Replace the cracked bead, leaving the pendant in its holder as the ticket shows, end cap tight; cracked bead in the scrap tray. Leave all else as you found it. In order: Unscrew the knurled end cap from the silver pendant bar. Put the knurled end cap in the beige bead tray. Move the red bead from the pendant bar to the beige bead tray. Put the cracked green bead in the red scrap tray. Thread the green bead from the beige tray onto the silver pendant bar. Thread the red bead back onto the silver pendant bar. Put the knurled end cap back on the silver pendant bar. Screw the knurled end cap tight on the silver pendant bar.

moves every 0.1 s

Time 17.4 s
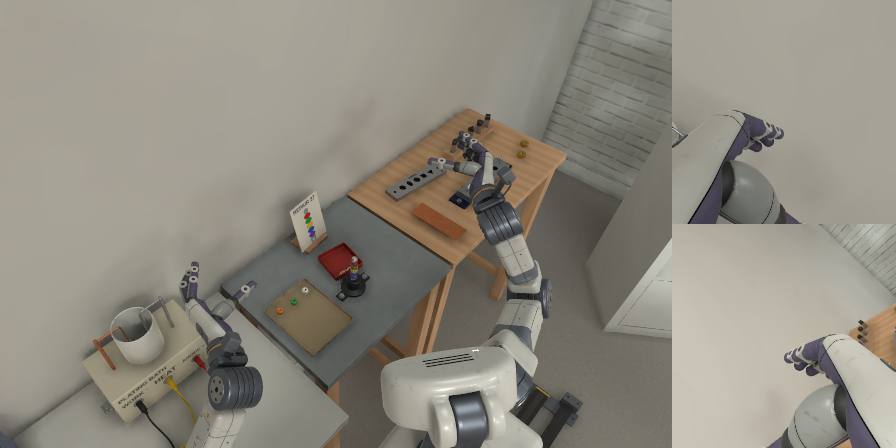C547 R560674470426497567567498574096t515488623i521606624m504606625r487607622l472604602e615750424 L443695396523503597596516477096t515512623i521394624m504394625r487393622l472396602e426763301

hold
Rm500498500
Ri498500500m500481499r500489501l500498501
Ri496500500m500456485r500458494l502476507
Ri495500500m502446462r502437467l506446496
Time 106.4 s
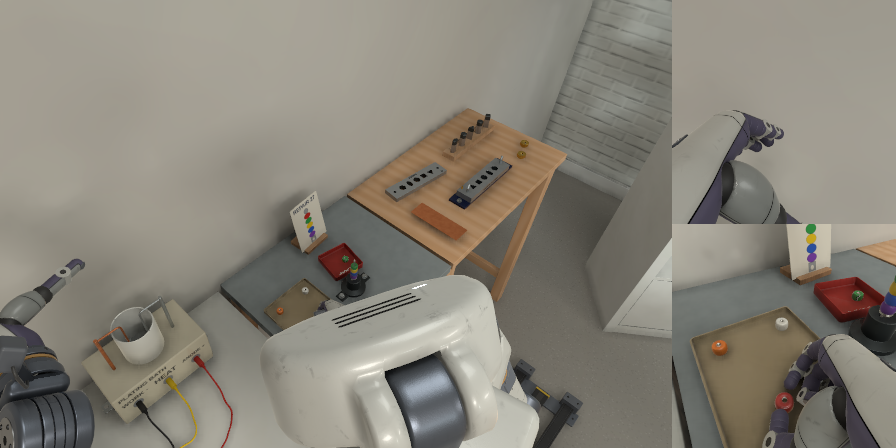C547 R484777418444583502504501600010t518529607i518565608m507544574r490540566l479539559e575724342 L402623347502503600599516497096t515512623i521394624m504394625r487393622l472396602e405691251

Ri500495500
Rt500501500i501495500
Rt500502500i501495500
Rt500499499i500499499
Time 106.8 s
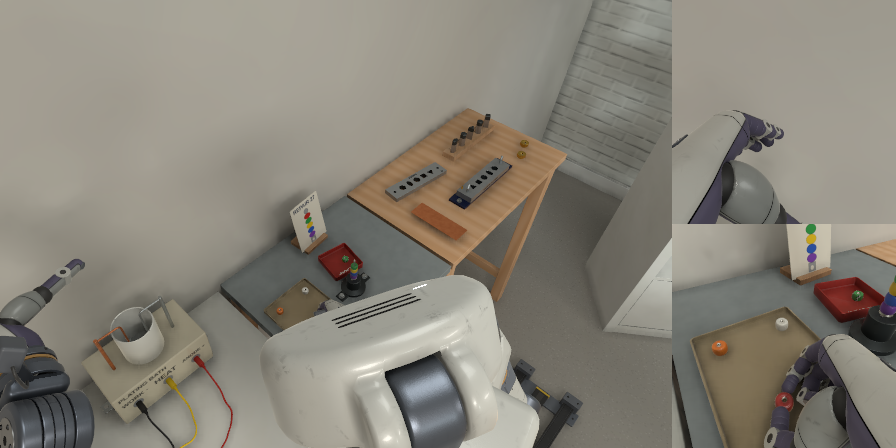C547 R484777418444583502504500600006t518531607i518560608m507544574r490540566l479539559e575724342 L402623347502503600599516497096t515512623i521394624m504394625r487393622l472396602e405691251

Rt500501498i500499498m500500498r500500498l500500498
Rm500500497r500500497
Rt500504499i500497499m500500497l500500497
Rt500503500m500500497r500500497
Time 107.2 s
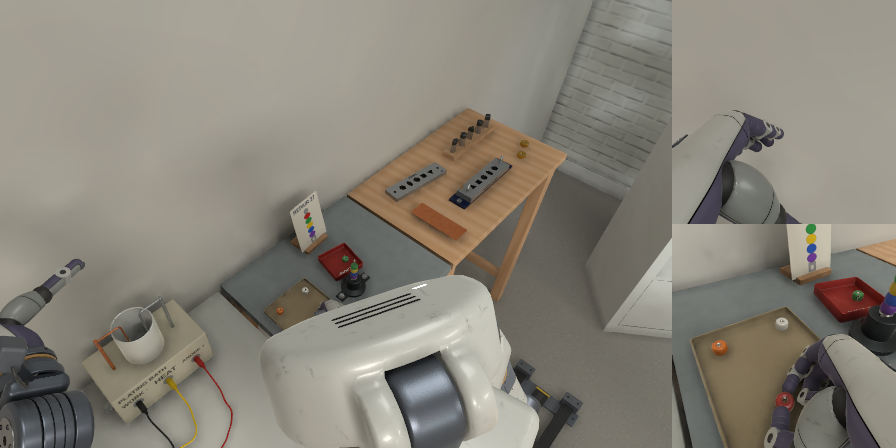C547 R484777418444583502504501600006t518531606i518560607m507544571r490540564l479539557e575724342 L402623347502503600599516497096t515512623i521394624m504394625r487393622l472396602e405691251

Rt500502500m500500497r500500497l500501498
Rm500500497
Rr499501499
hold
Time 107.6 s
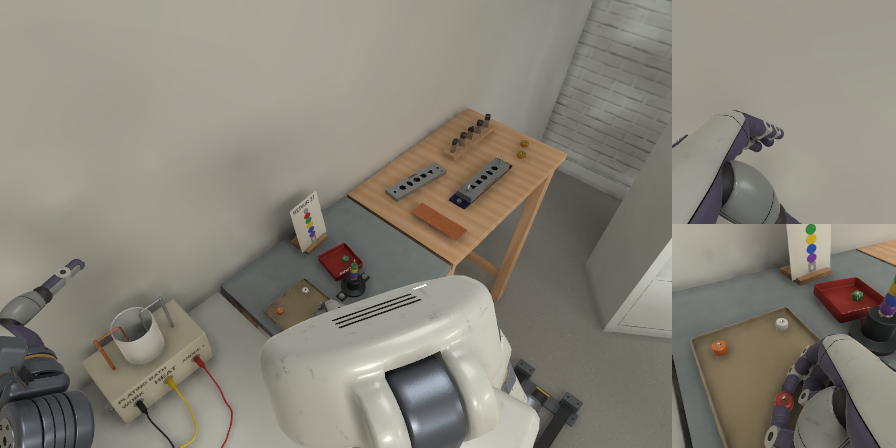C547 R484776418444583502504500600006t518532606i518561608m507544568r490541561l479540555e575724342 L402623347502503600599516497096t515512623i521394624m504394625r487393622l472396602e405691251

hold
R500501501
hold
hold
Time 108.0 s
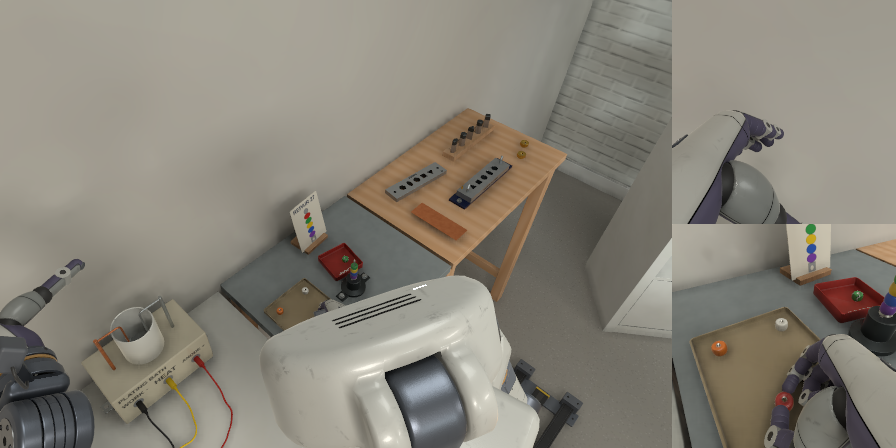C547 R484777419444583502504500600006t518532607i518560608m507544568r490541561l478540555e575724342 L402623347502503600599516497096t515512623i521394624m504394625r487393622l472396602e405691251

hold
R500497500
R500493500
R501484502r500500499e506495506
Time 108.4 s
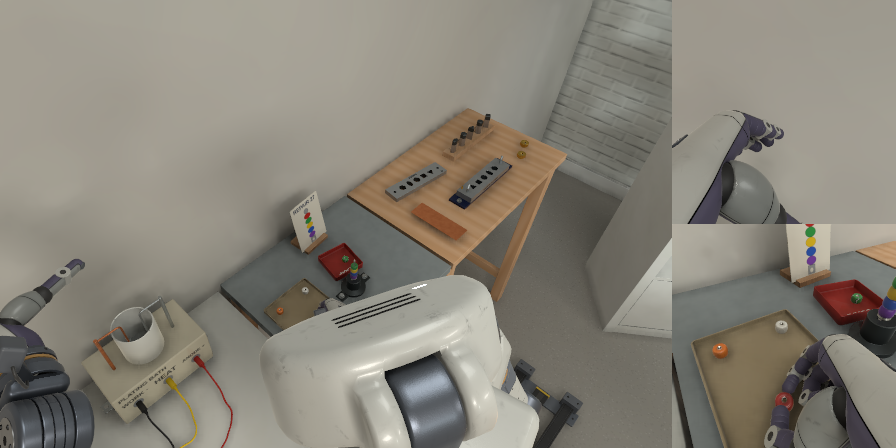C547 R484775419444583502504501600006t518532607i518560608m507544568r490541561l478540555e576724342 L402623347502503600599516497096t515512623i521394624m504394625r487393622l472396602e405691251

R505477506e511492510
R511469513e517488517
R518466520e522484523
R523463527e525479528
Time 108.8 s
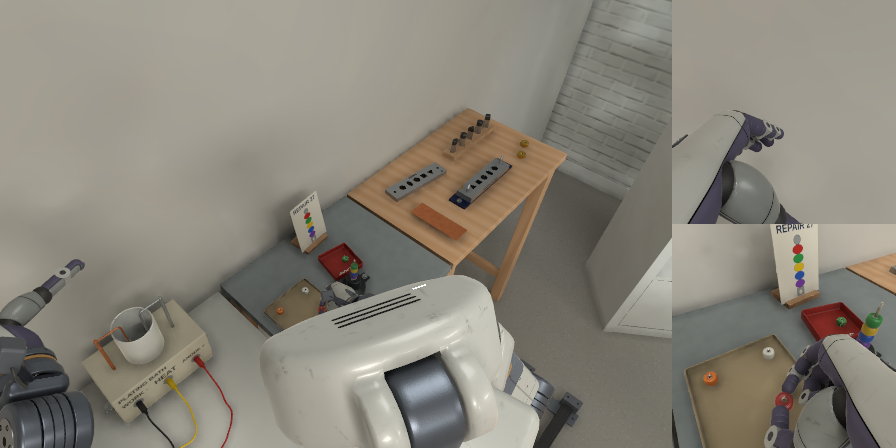C547 R489763424444583502504500600006t518532607i518560608m507544568r490541560l478540555e582719348 L402623347502503600599516497096t515512623i521394624m504394625r487393622l472396602e405691251

R526464530e526475529
R528466532e525473528
R529469533e524470527
R530472534e523469526
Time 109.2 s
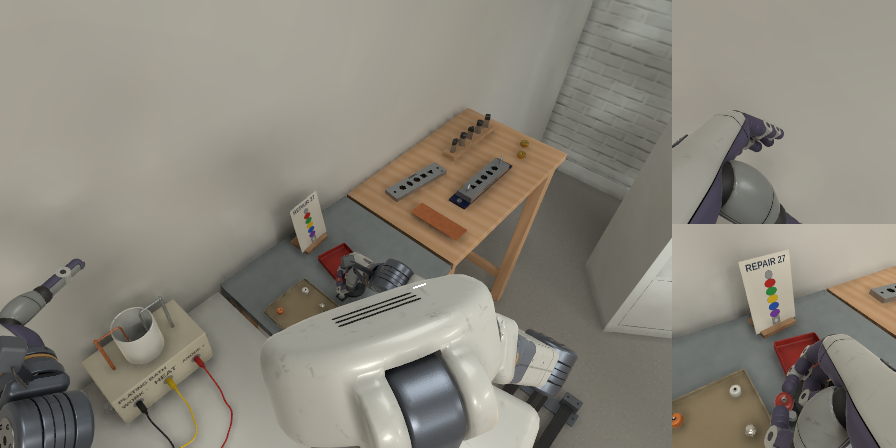C547 R500749437444583502504501600006t518532607i518560608m507544568r490541560l478540555e592709359 L402623347502503600599516497096t515512623i521394624m504394625r487393622l472396602e405691251

R530475535e521468524
R529483534e517472520
R526492531e512476516
R519503521e506487509
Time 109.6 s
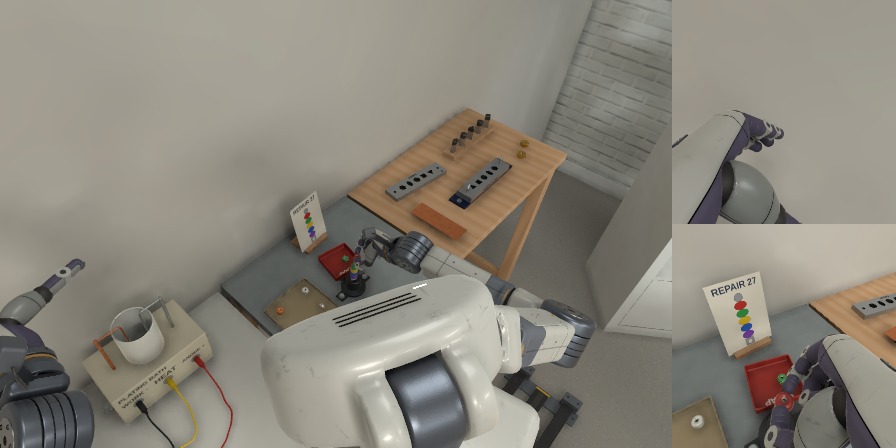C547 R511744450444583502504501600006t518532607i518560608m507544568r490541560l478540555e599698368 L402623347502503600599516497096t515512623i521394624m504394625r487393622l472396602e405691251

R510509511e501496504
R504509503e499501500
Re499501500
R500500500
hold
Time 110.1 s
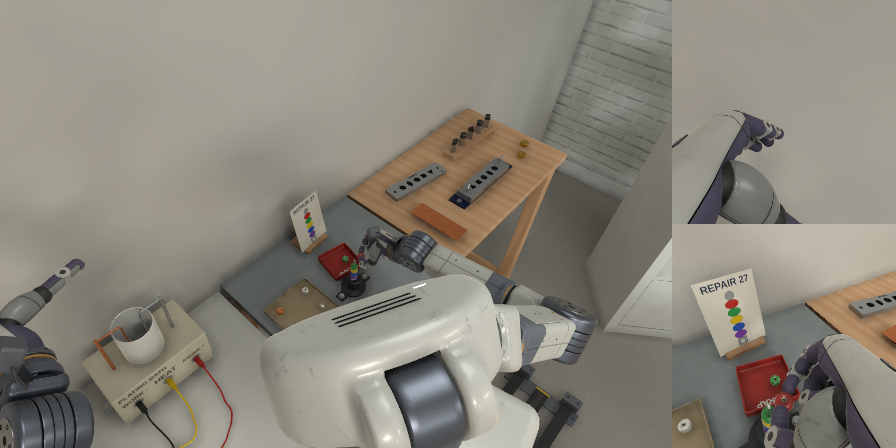C547 R513746452444583502504501600006t518532607i518560608m507544568r490541560l478540555e599696369 L402623347502503600599516497096t515512623i521394624m504394625r487393622l472396602e405691251

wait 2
R495500500
R490501500
R489501500
R491501500
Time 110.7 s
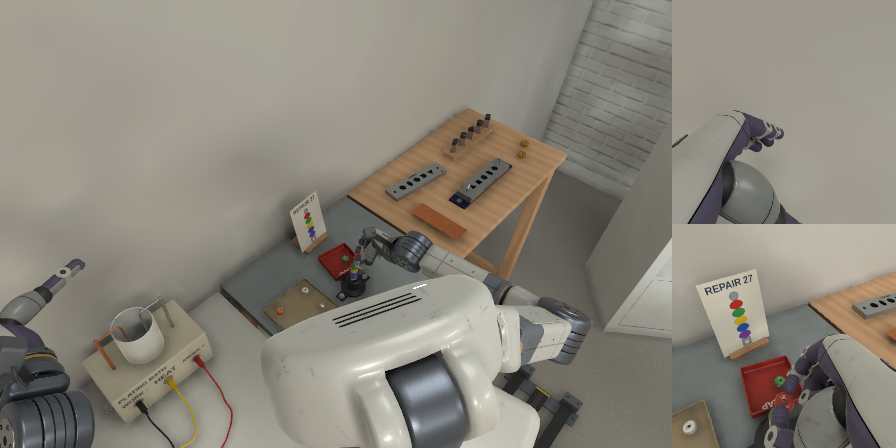C547 R510746452444583502504500600006t518532607i518560608m507544568r490541560l478540555e597698370 L402623347502503600599516497096t515512623i521394624m504394625r487393622l472396602e405691251

R496502500
R498503500
R500504500
R500504500
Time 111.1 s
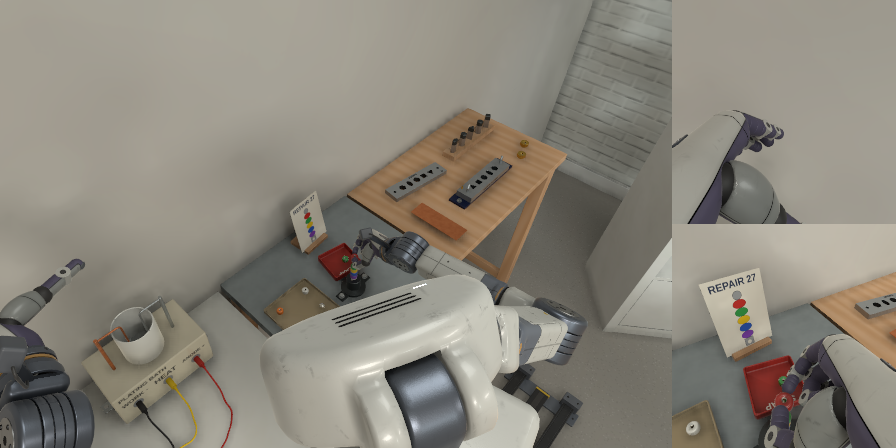C547 R509747452444583502504500600006t518532607i518560608m507544568r490541560l478540555e596699370 L402623347502503600599516497096t515512623i521394624m504394625r487393622l472396602e405691251

R500505500
R500504500
R500503500
hold
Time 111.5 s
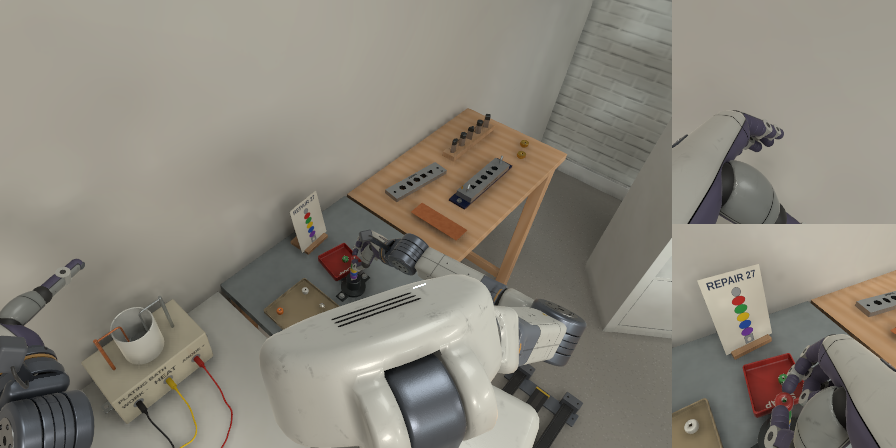C547 R509749452444583502504501600006t518532607i518560608m507544568r490541560l478540555e596700370 L402623347502503600599516497096t515512623i521394624m504394625r487393622l472396602e405691251

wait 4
R500499500
hold
hold
hold
R500504500
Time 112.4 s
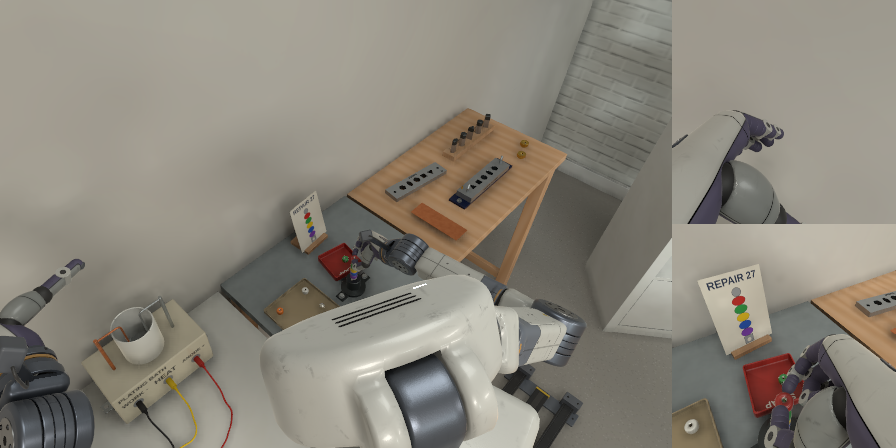C547 R509749452444583502504501600006t518532607i518560608m507544568r490541560l478540555e596700370 L402623347502503600599516497096t515512623i521394624m504394625r487393622l472396602e405691251

R500509500
R500510500
R500508500
hold
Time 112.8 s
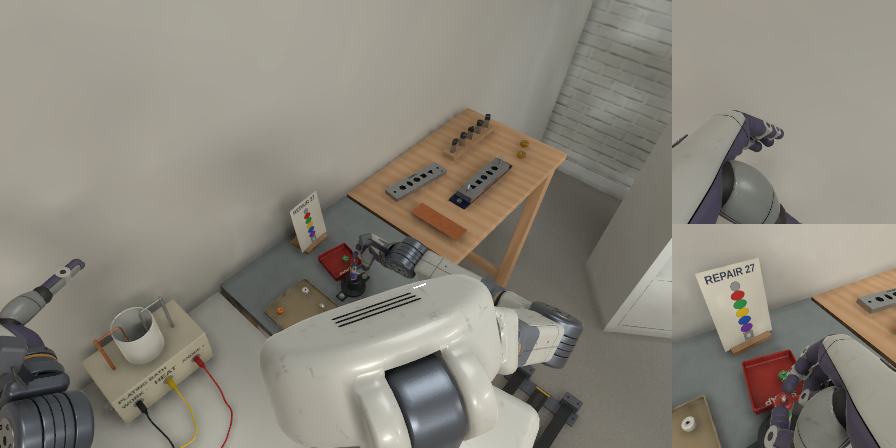C547 R509752452444583502504501600006t518532607i518560608m507544568r490541560l478540555e595701369 L402623347502503600599516497096t515512623i521394624m504394625r487393622l472396602e405691251

hold
R500500500
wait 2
Rt499501499i500498499
R500499500t501500500i500499500
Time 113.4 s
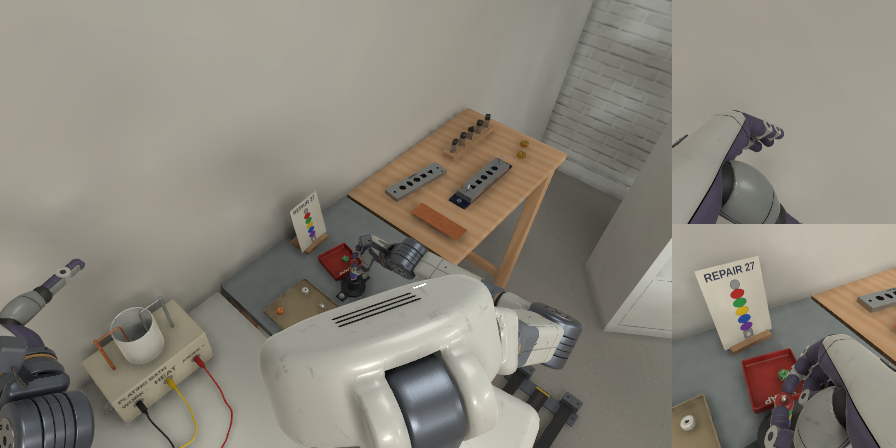C547 R509753452444583502504501600006t518532607i518561608m507544568r490541560l478540555e595701369 L402623347502503600599516497096t515512623i521394624m504394625r487393622l472396602e405691251

Rt500498500i500502500
Rt500495501i499505500
Rt499493501i499508500m500500502r500500501l500500501
Rt499496500i499506500m500500504r500500502l500499502
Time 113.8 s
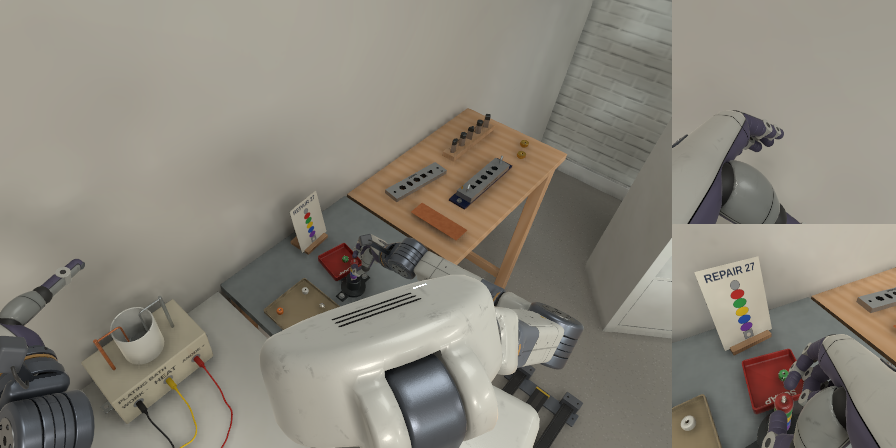C547 R509752452444583502504501600013t518527608i517565608m507544568r490541560l478540555e595701369 L402623347502503600599516497096t515512623i521394624m504394625r487393622l472396602e405691251

Rm500500505r500501503l501498503
R503496500r500500503l501499503
R507488499500499499500m500500502
R505483497501494496500m500500502r500500502l500500502
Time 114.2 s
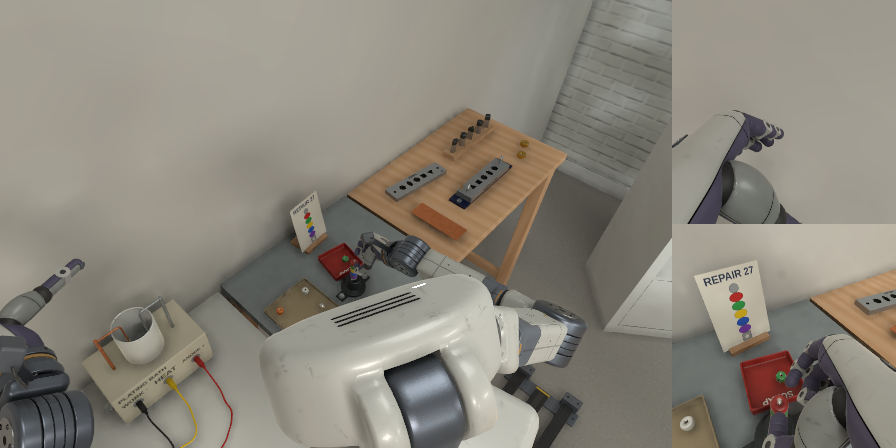C547 R510749451445583502503500600016t517525607i517568608m507543573r490541564l479539559e596700369 L402623347502503600599516497096t515512623i521394624m504394625r487393622l472396602e405691251

R496482493501486493500r500500502l500500501e513465524
R484486488501479490500e508458536
R475494484502474487500r500499501e500457542
R470504481503471486500e490461544
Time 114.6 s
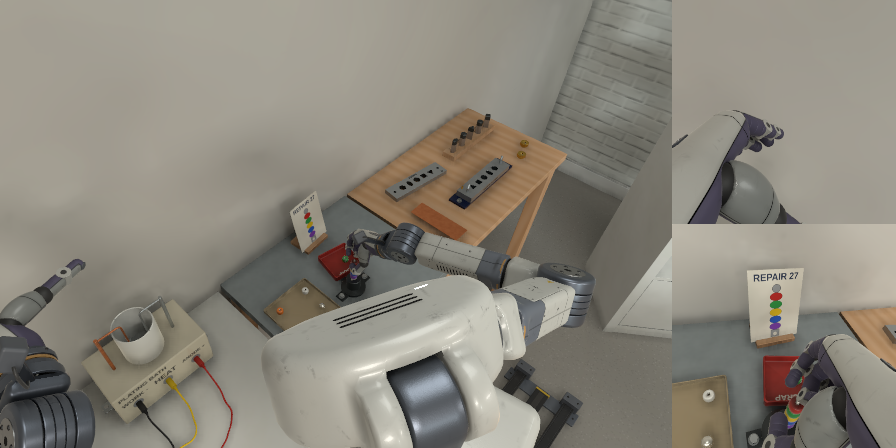C547 R504746446459591490474499597016t517525607i517569608m507543574r490540566l479539560e599686381 L402623347502503600599516497096t515512623i521394624m504394625r487393622l472396602e405691251

R468510480505470486500e482464545
R470515481506471487500e476467543
R472519482507470488500e471472540
R477523486508471489500e470484532
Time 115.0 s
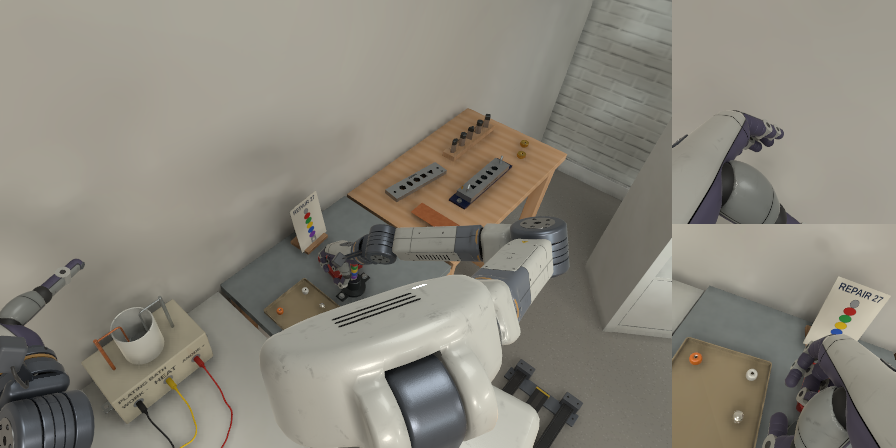C547 R494752438481597486438500578016t517525607i517569608m507543574r490540566l479539560e590673398 L402623347502503600599516497096t515512623i521394624m504394625r487393622l472396602e405691251

R481528488509471489500e474501520
R485530490510472491500e478513511
R489530491510473492500
R494527494509478494500
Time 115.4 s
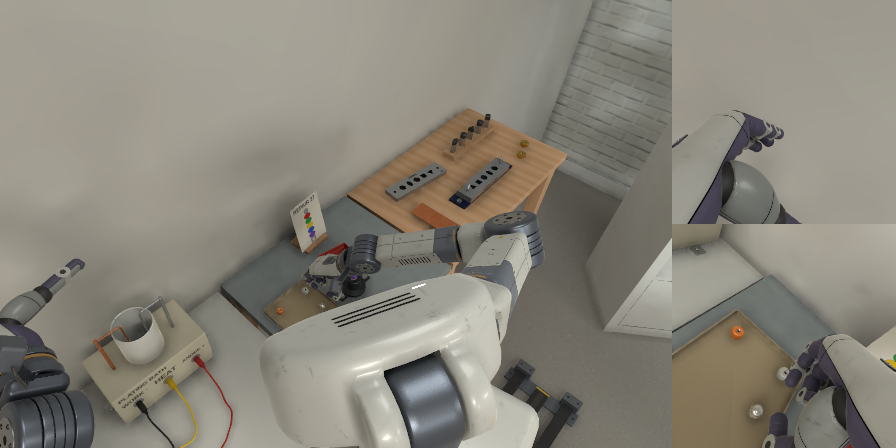C547 R489764435497600495413500550016t517525607i517569608m507543574r490540566l479539560e581675403 L402623347502503600599516497096t515512623i521394624m504394625r487393622l472396602e405691251

R497520497507484496500
R499513498504490498500
hold
hold
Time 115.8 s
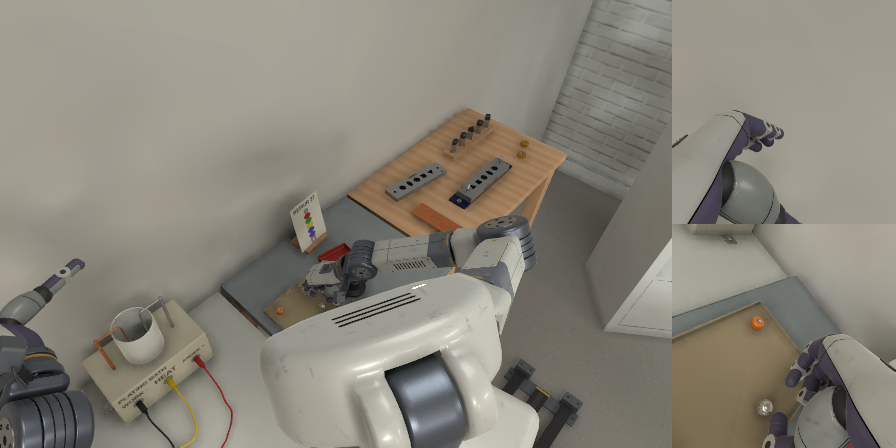C547 R488768435500600500408500539016t517525607i517569608m507543574r490540566l479539560e578679404 L402623347502503600599516497096t515512623i521394624m504394625r487393622l472396602e405691251

hold
R500509500500500501500
R500519499
R500523499
R500518500
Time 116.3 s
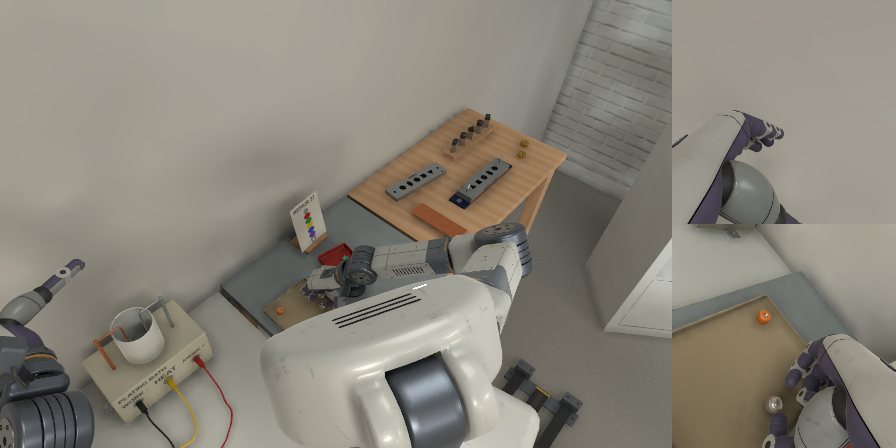C547 R488774434499600500408500539016t517525607i517569608m507543574r490540566l479539560e577683402 L402623347502503600599516497096t515512623i521394624m504394625r487393622l472396602e405691251

R500510500
hold
hold
R500500500
hold
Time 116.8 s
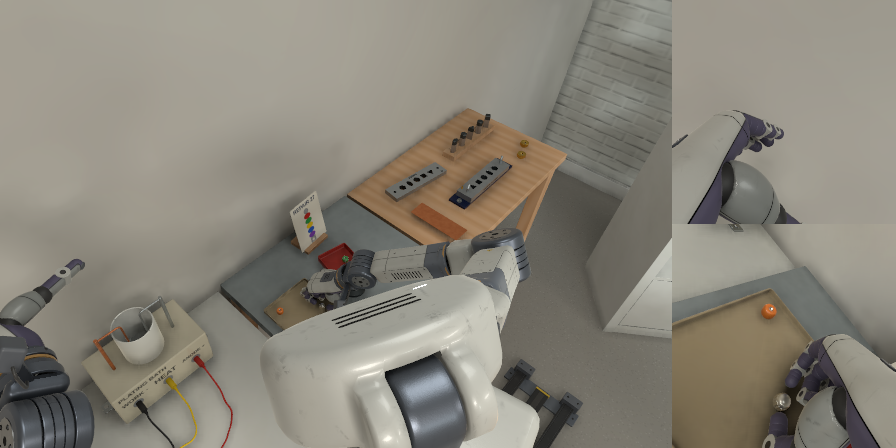C547 R488776434499600500408500539016t517525607i517569608m507543574r490540566l479539560e577685402 L402623347502503600599516497096t515512623i521394624m504394625r487393622l472396602e405691251

Rt500505500i501494500
hold
Ri501494500
Rt500502499i500494499
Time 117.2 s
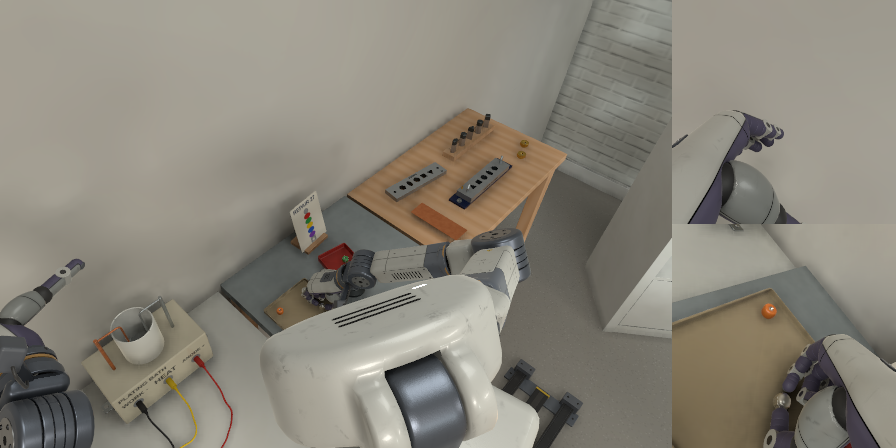C547 R488776434499600500408500539008t517530607i518562608m507543574r490540566l479539560e577685402 L402623347502503600599516497096t515512623i521394624m504394625r487393622l472396602e405691251

Ri500495499
Rt500502500i500495500
Rt500501500i500499500
Rt500501499i500498499m500500499r500500499
Rt501504497i501496497m500500497r500500497l501500498
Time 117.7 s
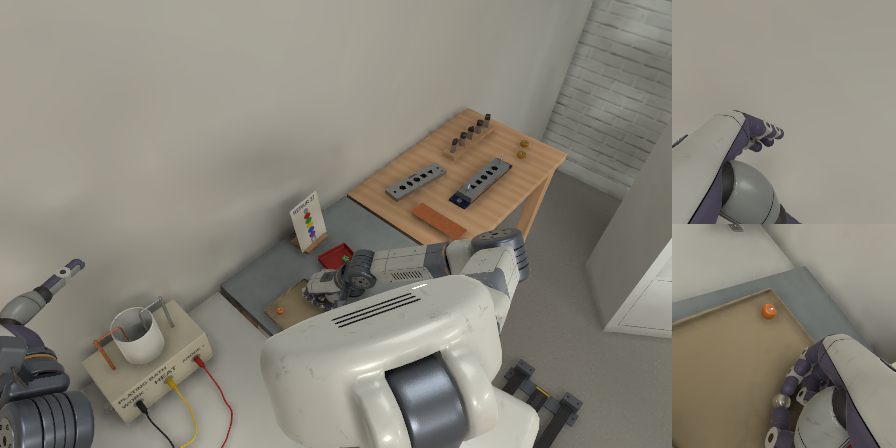C547 R488776434499600500408499539006t517531607i518559608m507543574r490540566l479539560e577685402 L402623347502503600599516497096t515512623i521394624m504394625r487393622l472396602e405691251

Rt501505497i501495497
Rm500500497r500500497l501500497
Rt500505498i501493497m500500497r500500497
Rm500500497r500500497l501500497
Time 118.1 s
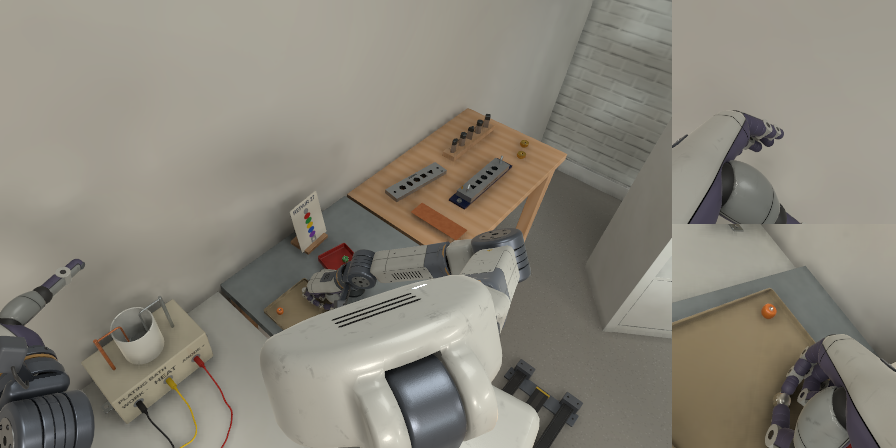C547 R488776434499600500408500539004t518533606i518559608m507544570r490540562l479539556e577685402 L402623347502503600599516497096t515512623i521394624m504394625r487393622l472396602e405691251

Rm500500497r500500497
Rm500500497r500500497l500500498
R500500500m500500497r500501497l500500498
R500496500
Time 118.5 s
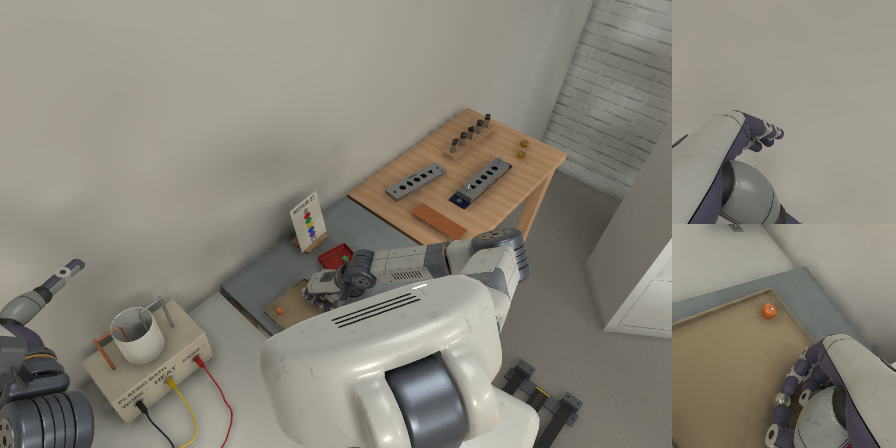C547 R488776434499600500408500539004t518533606i518559608m507544566r490540559l479539553e577685402 L402623347502503600599516497096t515512623i521394624m504394625r487393622l472396602e405691251

R500491500500498500500m500500497r500501498l500501498
R500485500500493500500
R501480500500487500500
R502476502500481500500m500501499r499501499l500501499
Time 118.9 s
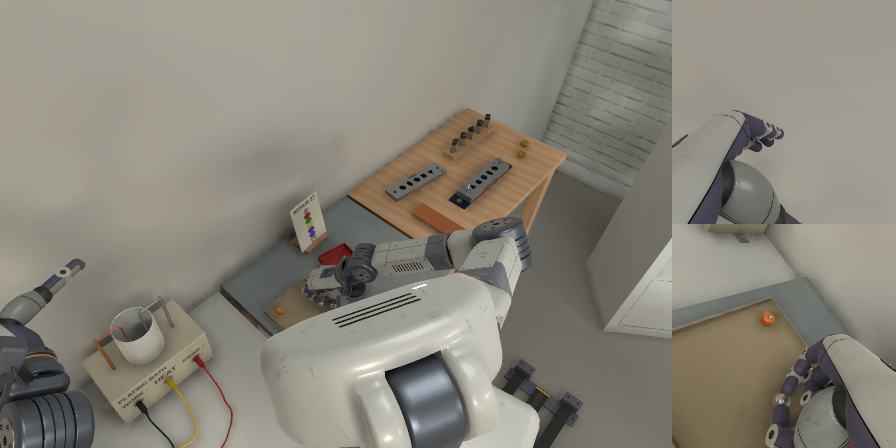C547 R489771434500600500405500531004t518533606i518559608m507544564r490541557l479540552e577678405 L402623347502503600599516497096t515512623i521394624m504394625r487393622l472396602e405691251

R503475503500478500500
R504473504500476500500
R506470505500472500500r500502499l500501500
R508468506500468500500
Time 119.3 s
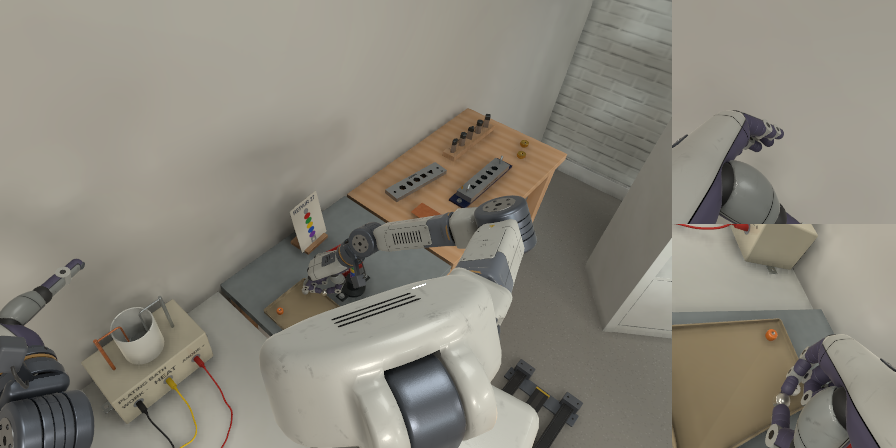C547 R490762436500600500400500504004t518533606i518559608m507545563r490542556l478541551e577670408 L402623347502503600599516497096t515512623i521394624m504394625r487393622l472396602e405691251

R511467509500466500500
R514469512499466500500
R517472515499466500500
R520477516499467500500
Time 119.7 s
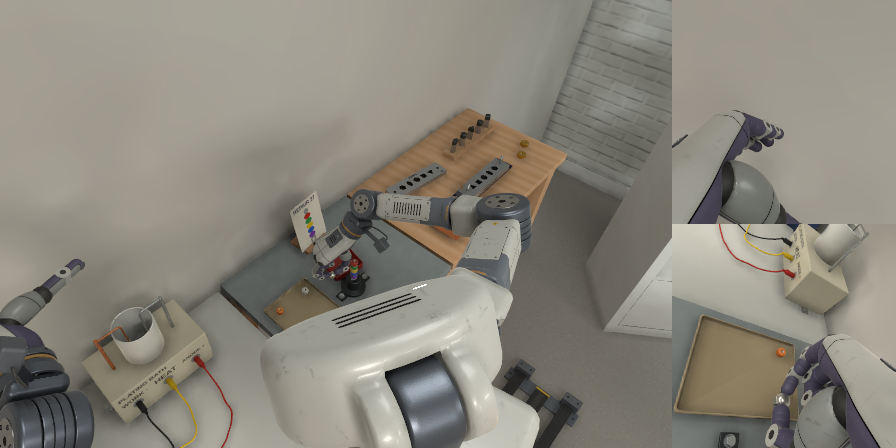C547 R495748440499600500411500455004t518533606i518559608m507545563r490543556l478542551e575670409 L402623347502503600599516497096t515512623i521394624m504394625r487393622l472396602e405691251

R523481519500467500500
R525486520500467500500
R525493520501469499500
R521500517500473499500
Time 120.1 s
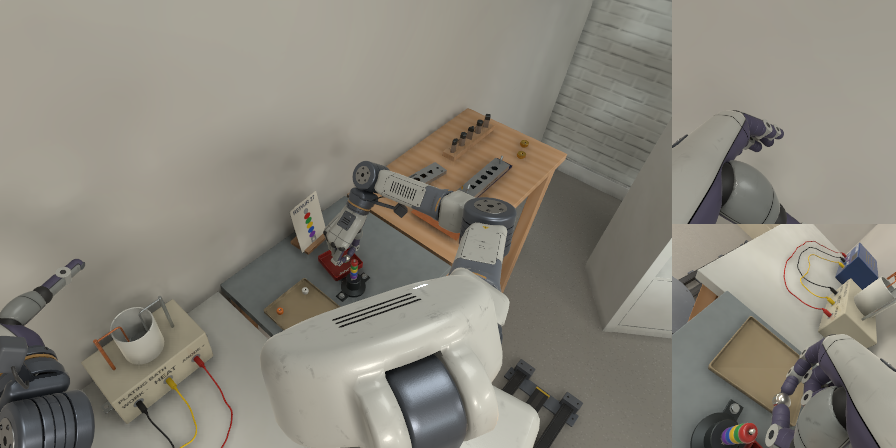C547 R505742448498600500439499421004t518533606i518559608m507545563r490543556l478542551e568674410 L402623347502503600599516497096t515512623i521394624m504394625r487393622l472396602e405691251

R514505512500480498500
R508506507500487499500
R504505503
hold
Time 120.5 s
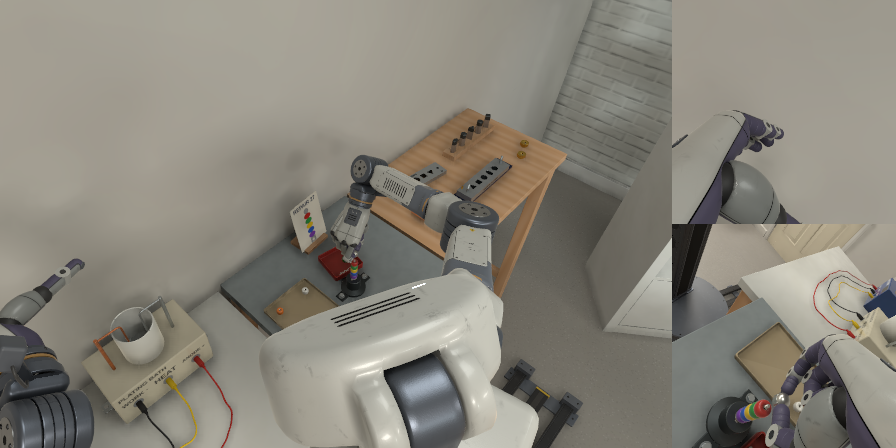C547 R509744451499600500456499410004t518533606i518559608m507545563r490543556l478542551e562678412 L401623347502503600599516497096t515512623i521394624m504394625r487393622l472396602e405691251

hold
R500500500500500499500
hold
hold
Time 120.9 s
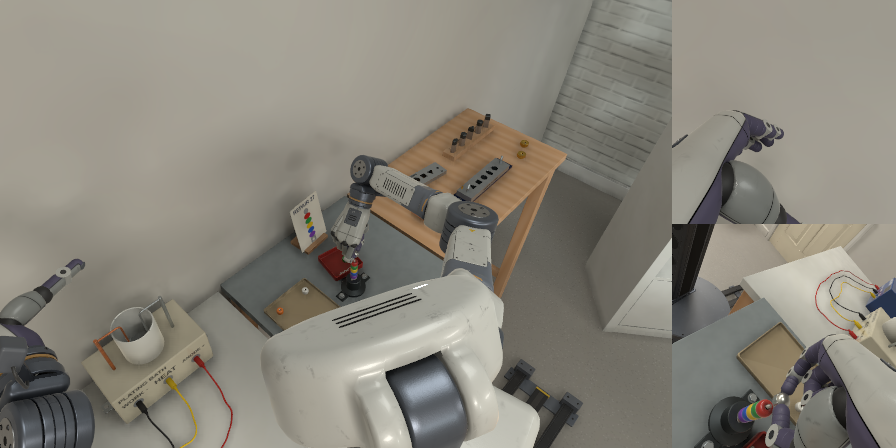C547 R509744451499600500456499410004t518533606i518559608m507545563r490543556l478542551e561678412 L402623347502503600599516497096t515512623i521394624m504394625r487393622l472396602e405691251

hold
hold
Rt499504498i501492496e499509496
Re497516494
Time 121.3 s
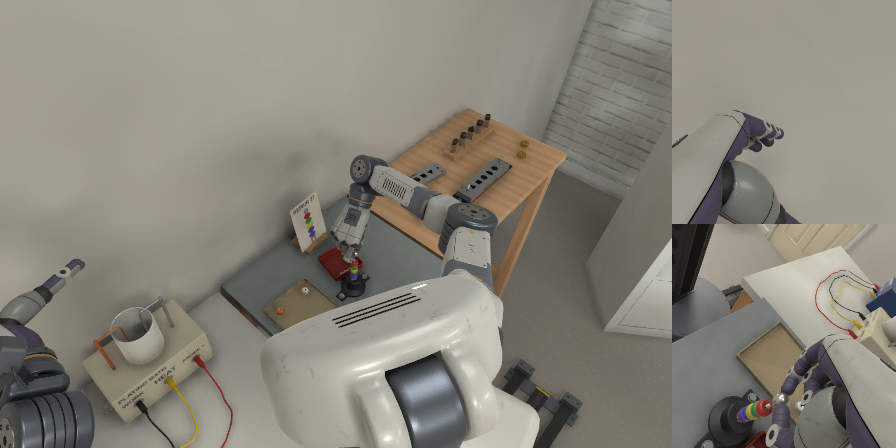C547 R509744451499600500456499410004t517533607i518558608m507545563r490543556l478542551e561679411 L402623347502503600599516497096t515512623i521394624m504394625r487393622l472396602e405691251

Re496519492
Re495518493
Re493518493
Re492518493
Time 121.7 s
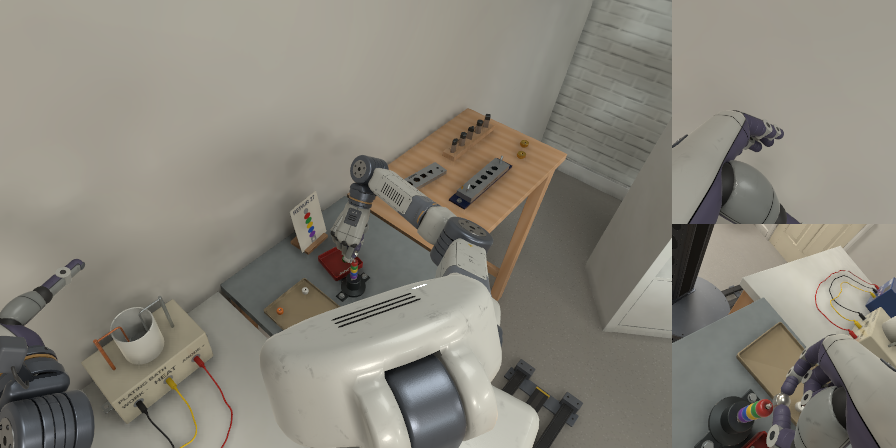C547 R509744451499600500456499410004t517533607i518558608m507545563r490543556l478542551e559686409 L402623347502503600599516497096t515512623i521394624m504394625r487393622l472396602e405691251

hold
hold
hold
R500503500
R500505500
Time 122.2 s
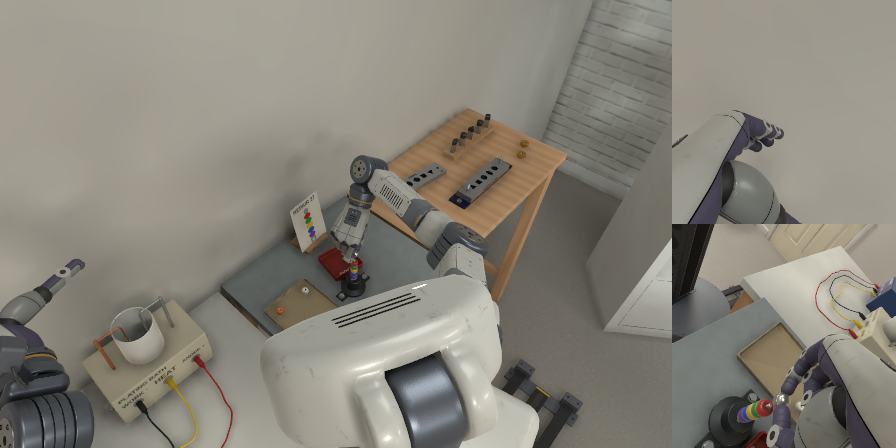C547 R509744451500600500456500410004t517533607i518558608m507545563r490543556l478542551e558689407 L402623347502503600599516497096t515512623i521394624m504394625r487393622l472396602e405691251

R499507499
R499507499
R499506499
R500505500
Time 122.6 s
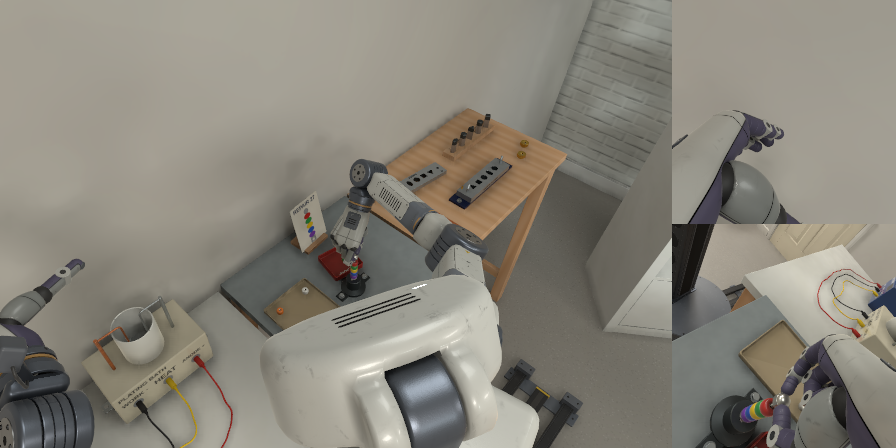C547 R509747451500600500456499410004t517533607i518558608m507545563r490543556l478542551e557690407 L402623347502503600599516497096t515512623i521394624m504394625r487393622l472396602e405691251

R500504500
R500503500
R500503500
R500503501
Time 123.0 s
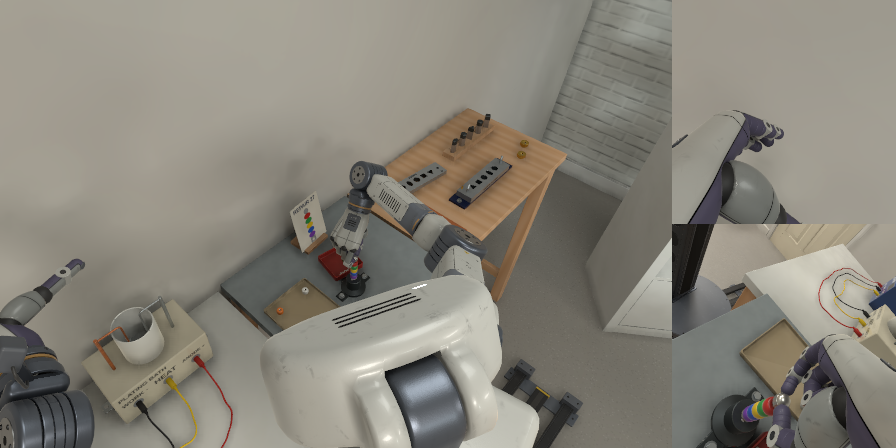C547 R509748451500600500456500410004t517533607i518558608m507545563r490543556l478542551e557690407 L402623347502503600599516497096t515512623i521394624m504394625r487393622l472396602e405691251

hold
hold
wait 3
R501501500
hold
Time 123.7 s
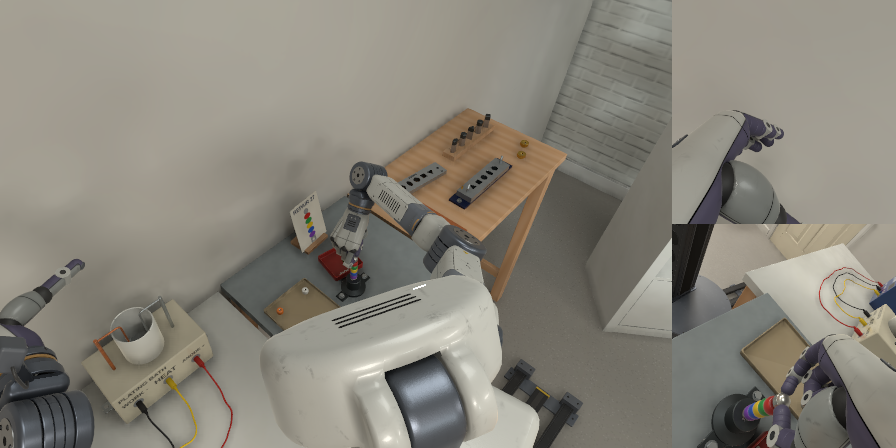C547 R509749451500600500456500410004t517533607i518558608m507545563r490543556l478542551e556690407 L402623347502503600599516497096t515512623i521394624m504394625r487393622l472396602e405691251

R500501500
hold
hold
R500502500t501505497i502492495
R500502500500504500500
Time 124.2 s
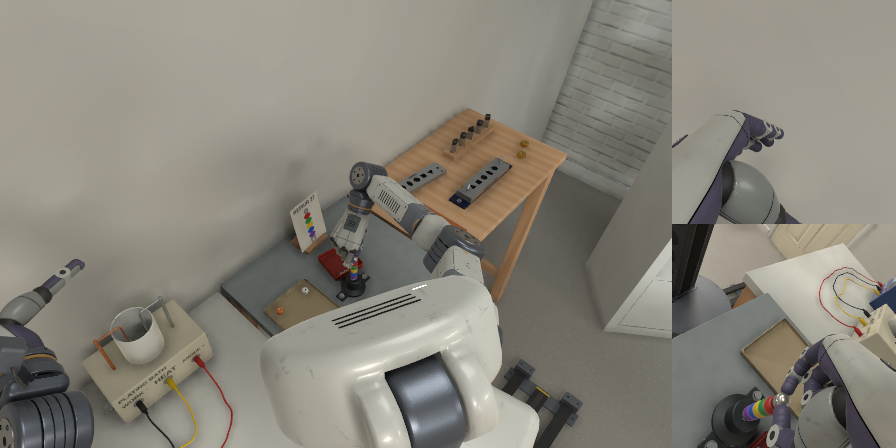C547 R509749451500600500456500410004t517533607i518558608m507545563r490543556l478542551e556691407 L402623347502503600599516497096t515512623i521394624m504394625r487393622l472396602e405691251

R500503501500523500500
R501503502500544500500e536512479
R502502501500557500500
R503502501500561500500
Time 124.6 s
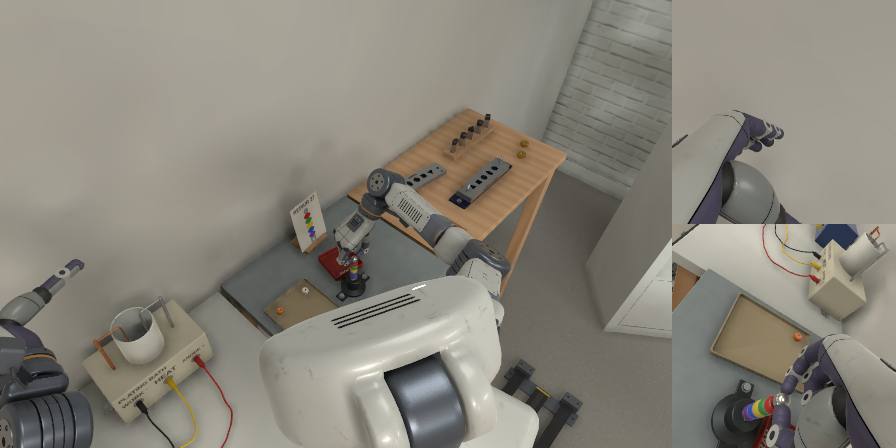C547 R509749451500600500414500450004t517533606i519559608m507545563r490543556l478542551e568694401 L402623347502503600599516497096t515512623i521394624m504394625r487393622l472396602e405691251

R502502501500561501500
R501502501500559501500
R501502501500556501500e527517461
R502502501500552501500
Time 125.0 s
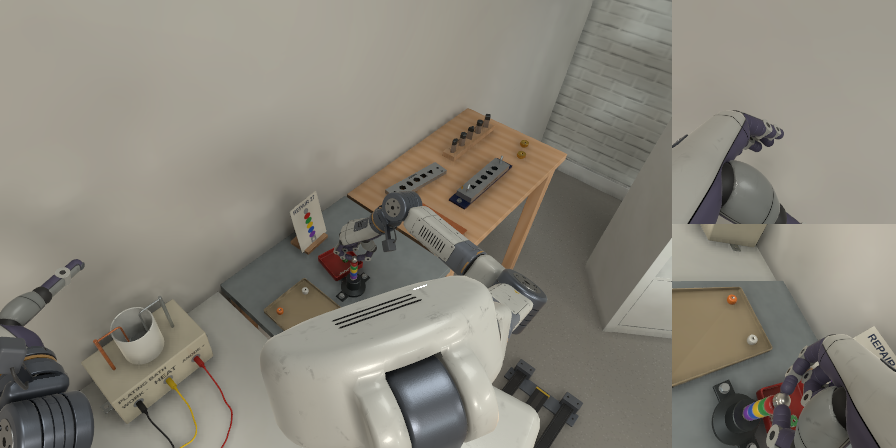C547 R509749452500600500403500524004t517533606i519559608m507545563r490543556l478542551e582699386 L402623347502503600599516497096t515512623i521394624m504394625r487393622l472396602e405691251

R502502500500549501500
R502502500500548500500e499524471
R501502500500550500500
R501502500500553500500
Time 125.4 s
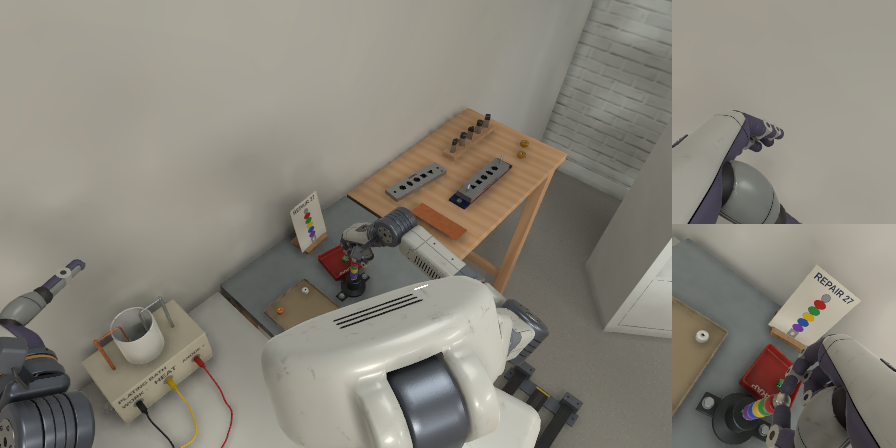C547 R510749452500600500438500579004t517533606i519559608m507545563r490543556l478542551e583708375 L402623347502503600599516497096t515512623i521394624m504394625r487393622l472396602e405691251

R500502500500557500500
R501502499500561500500
R500502499500562500500
R500502499500563500500
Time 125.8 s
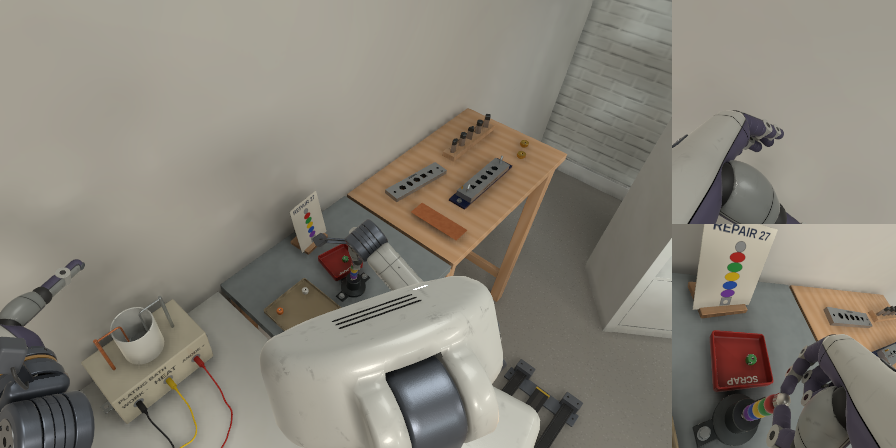C547 R510749451499600500514500599004t517533606i519559608m507545563r490543556l478542551e565722367 L402623347502503600599516497096t515512623i521394624m504394625r487393622l472396602e405691251

R499502499500562499500
R500502498499562499500
R499502498499561499500
R499501499500560499500e424492511
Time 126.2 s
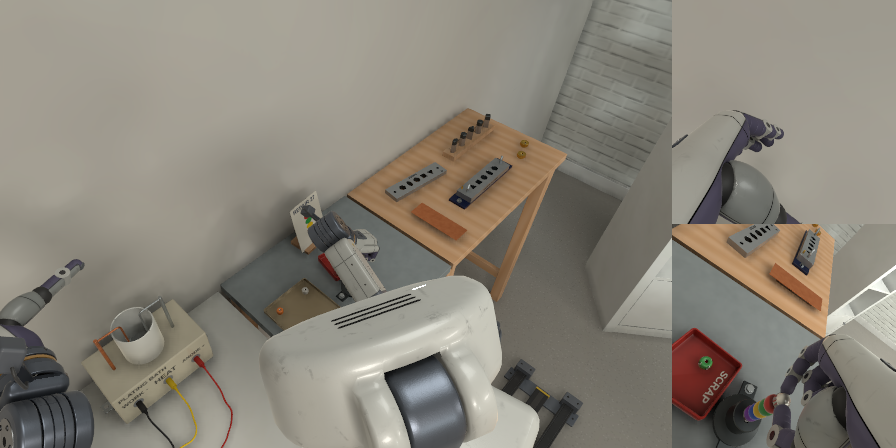C547 R511749451499600500582501557004t517533606i519559608m507545563r490543556l478542551e537726369 L402623347502503600599516497096t515512623i521394624m504394625r487393622l472396602e405691251

R499501499499559499500e421485511
R498501499499558500500e421476513
R499501499499559499500e421463518
R498501499499556499500e429454522
